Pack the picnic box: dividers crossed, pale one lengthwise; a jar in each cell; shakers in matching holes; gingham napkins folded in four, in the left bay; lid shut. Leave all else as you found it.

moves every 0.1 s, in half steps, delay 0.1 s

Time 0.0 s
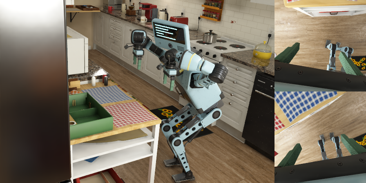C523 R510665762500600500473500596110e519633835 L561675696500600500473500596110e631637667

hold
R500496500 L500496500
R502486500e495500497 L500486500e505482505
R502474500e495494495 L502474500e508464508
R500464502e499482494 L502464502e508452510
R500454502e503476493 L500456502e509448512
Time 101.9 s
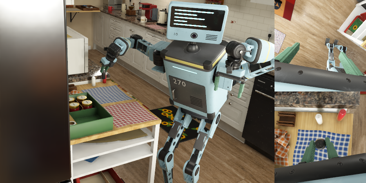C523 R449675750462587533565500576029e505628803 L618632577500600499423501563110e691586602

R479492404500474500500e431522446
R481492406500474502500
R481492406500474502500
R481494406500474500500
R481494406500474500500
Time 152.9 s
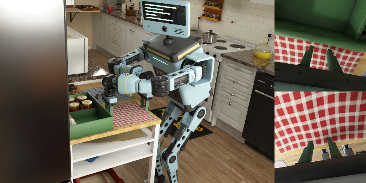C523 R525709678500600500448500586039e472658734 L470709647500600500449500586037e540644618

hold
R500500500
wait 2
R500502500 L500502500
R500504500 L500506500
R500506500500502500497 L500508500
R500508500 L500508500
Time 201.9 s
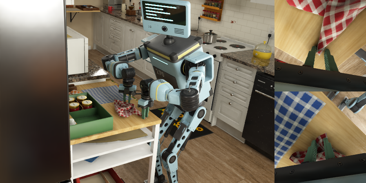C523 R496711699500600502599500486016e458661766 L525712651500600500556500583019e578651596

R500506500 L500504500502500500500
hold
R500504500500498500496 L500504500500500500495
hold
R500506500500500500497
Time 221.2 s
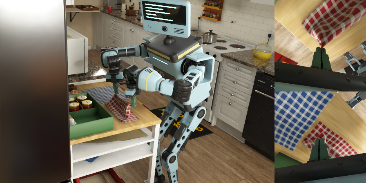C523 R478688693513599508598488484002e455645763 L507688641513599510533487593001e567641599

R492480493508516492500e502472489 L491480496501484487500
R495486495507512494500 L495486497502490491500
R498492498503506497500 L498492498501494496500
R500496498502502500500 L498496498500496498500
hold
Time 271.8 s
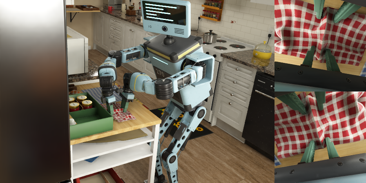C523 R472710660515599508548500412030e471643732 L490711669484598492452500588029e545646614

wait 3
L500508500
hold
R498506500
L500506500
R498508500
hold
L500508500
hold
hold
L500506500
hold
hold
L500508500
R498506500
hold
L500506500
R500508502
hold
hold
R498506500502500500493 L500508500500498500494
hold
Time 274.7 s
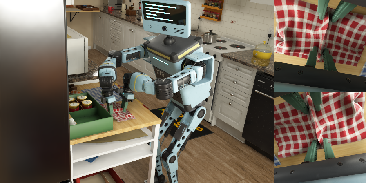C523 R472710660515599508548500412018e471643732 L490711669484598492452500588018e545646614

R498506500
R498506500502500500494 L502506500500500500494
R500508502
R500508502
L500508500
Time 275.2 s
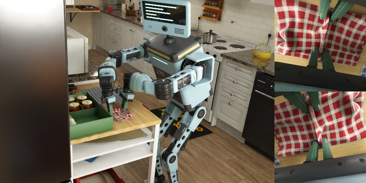C523 R472710660515599508548500412013e471643732 L490711669484598492452500588012e545646614

R500508502500500500495 L500508500500500498496
hold
R498508500 L502508500500500500497
hold
R498506500502500500495
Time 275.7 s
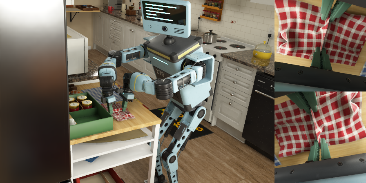C523 R472710660515599508548500412007e471643732 L490711669484598491452500588003e545646614

hold
hold
R500508502
hold
R498508500
hold
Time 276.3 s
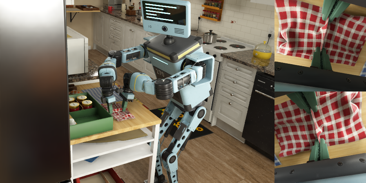C523 R472710660514599508548501412003e471643732 L490711669484598491452500588003e545646614

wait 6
R498506500
hold
hold
R500508500 L502506500
hold
L500508500
hold
hold
hold
hold
hold
L502506500
R498506500
L500508500
R498508500
hold
hold
hold
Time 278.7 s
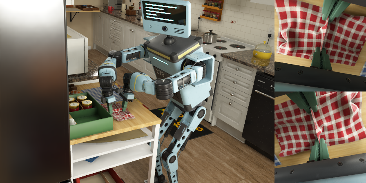C523 R472710660515599509548501412003e471643731 L490711669484598491452500588003e545646614

hold
hold
L502506500
hold
L500508500
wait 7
L502506500
hold
L500508500
R498506500
hold
R498508500
hold
L502506500
hold
L500508500
hold
hold
hold
hold
hold
R500506500 L502506500
R500504500 L502504500
R498502500
L500502500
hold
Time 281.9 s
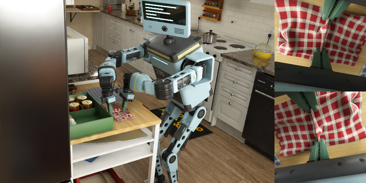C523 R472710660515599509548501412003e471643731 L490711669484598491452500588003e545646614

R500500500
L502500500
hold
L500502500
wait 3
L500500500502500500506
hold
hold
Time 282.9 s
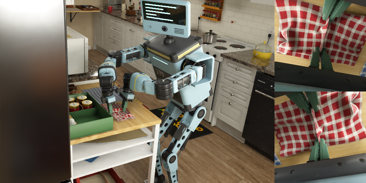C523 R472710660515599509548501412003e471643732 L490711669484598492452499588008e545646614

L500502500500500500497
hold
hold
L500500500500500500505
hold
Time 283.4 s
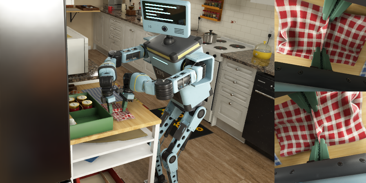C523 R472710660515599509548501412003e471643732 L490711669484598492452499588003e545646614

hold
hold
L500502500500500500495
hold
hold
hold
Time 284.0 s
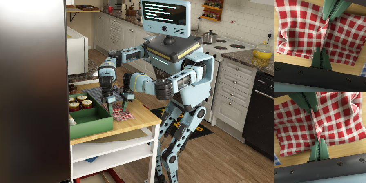C523 R472710660515599509548501412003e471643732 L490711669484598492452499588003e545646614

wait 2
R500500500 L500498500
R500496500 L500496500
R500492500 L500492498
R500488500 L500488498
R500484500498498498500 L500482500500498498500
R500480500 L500478500
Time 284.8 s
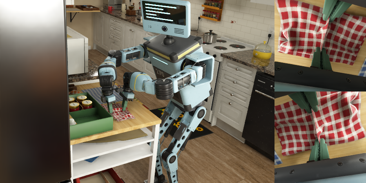C523 R472709660515599509548501412003e470642732 L490709669484598492452499588003e545645613

R500478502 L500478500
R502478502 L500480500
R502482500 L500482500
R500486500 L500484500
R500490500 L500490498498500500500
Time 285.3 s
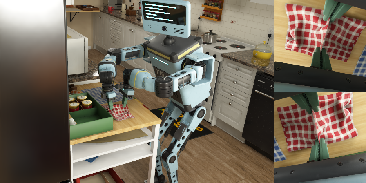C523 R472703661515599508548500413003e469639733 L490703669485599492451500587003e545643613

R500494500 L500496500
L500498500
hold
hold
hold
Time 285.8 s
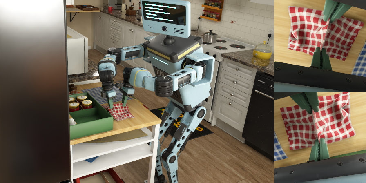C523 R472702661515599508548500412003e469639733 L490702669485598491451501587003e545642613

R500496500 L500496500
R500488500 L500488500
R500476500 L500476500
R500464500 L500466500500502500500
R500450500502502498500 L500452500e502468498
R500442502 L500442498500502500500
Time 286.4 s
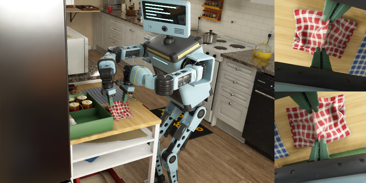C523 R472698661515599508548500413003e469636733 L490698669485598491451500587003e545639613

R500438502502502500500 L501438496498502502500
R502440502502504500500 L502440491498504502500
R502450500500510498500 L502450489498510500500
R500462500498518498500 L501462487498518498500
R500468500498524498500 L501468487496524499500
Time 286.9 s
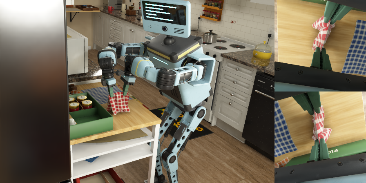C523 R473681661517598508544500410003e469628733 L490681667483598491456500590003e547631612

R500470500498528498500 L501472487496528499500
R502472500496528499500 L503474485496530499500
R502472500496528499500 L502474483496528501500
R500474500496528499500 L502474481496528501500
R500474500496528499500 L502476481496528499500e516484490
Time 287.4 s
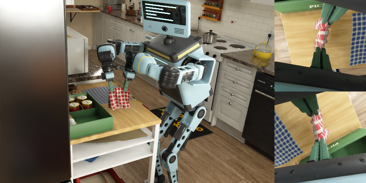C523 R473673661519598500520496402003e467624738 L491673663481598492480504598003e550627609

R500474500498528498500 L502476481496528499500e518482490
R500476500498528500500 L502474479496528499500
R500478498496530501500 L499476478498528498500
R499480496496528499500 L497480478498528498500
R499480496496528499500 L495480479494528501500
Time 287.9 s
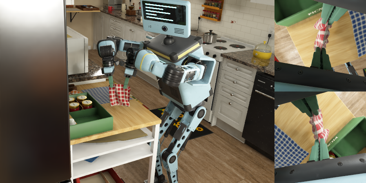C523 R473666661518598492493493401003e465620742 L491666658480598494507507599003e555624607

R499482496494528501500 L495482477492528502500
R499484494493528504500 L493484477493528504500
R499484494493528504500 L491484477495528503500
R497486495495528503500 L491486477493526504500
R496488493493526506500 L489488478493526506500
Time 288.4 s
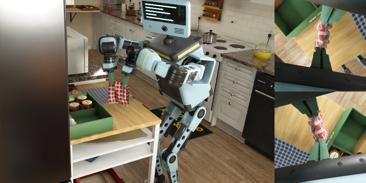C523 R473661659513598482467487407003e464616746 L489661651477597495533513593003e558623605

R498488492493526506500 L489490478493528506500
R498488492493528504500 L489490476493528504500
R496490491493528504500 L486488474493528506500
R494488489493526506500 L484488473493526506500
R493488487493526506500 L481490471493526504500
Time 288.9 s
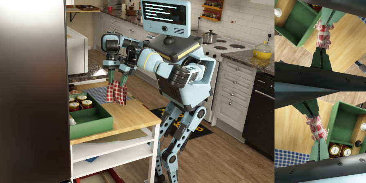C523 R472658657502596474445480419003e464613748 L486658645471596495555521581003e562623603

R491490486493528504500 L479490472493528504500e509496496
R486492485493528504500 L478492472493528506500
R484492485493528506500 L476492473493526506500
R480494482492524508500 L473494471492524508500
R473496479490520510500 L469494470490522510500
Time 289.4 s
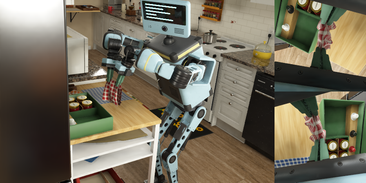C523 R469655653490594469427472438003e466609747 L480656637466594497573529562003e563623602

R466498475489514515500 L457496464489514515500
R458498468486508519500e508490492 L449498462488506519500
R452500466486504519500 L445502463486502519500
R447500464487502517500 L445502463488502519500
R445502463489502517500 L443502463490504519500e491506504
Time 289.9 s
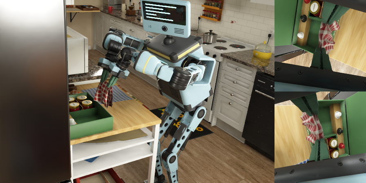C523 R458655646473588460426455450003e468608745 L469655627453588491574545550003e562626602

R444504461489502517500 L443500463490504519500
R447502463489504517500 L445500463489502517500
R447500463489504517500 L444502461489502517500
R447502463487502517500 L445500463490502519500
R449502464487502517500 L447500464490502519500
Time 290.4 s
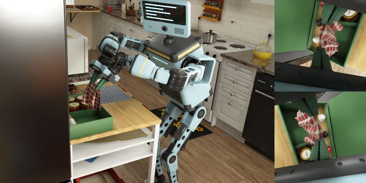C523 R443655636459579453433440457003e470612738 L453656617439578485567561542003e558628604

R457500471491502514500 L452500469491502514500
R466500477492502512500 L464500477492502512500
R476500485493502508500 L476498485
R488500490497502505500 L486500491497500505500
R495500495 Le500494500
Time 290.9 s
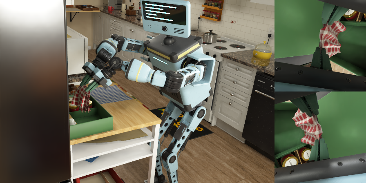C523 R432656628450569448440429464003e472616733 L442656609430569480560571536003e554631606

L500500498
hold
hold
hold
R500500500
